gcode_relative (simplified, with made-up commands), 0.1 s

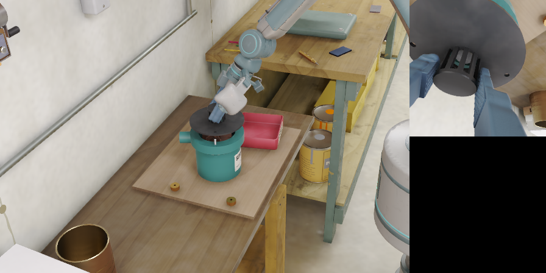R 611 173 219, 43 24 -87, -47 88 1, 50. Base. Camera -58 1294 1017, 45 -70 -55, -86 -50 -6

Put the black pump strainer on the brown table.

G91 G1 X0.6 Y4.0 Z8.9 A0.0 B0.0 C0.0 S40.6
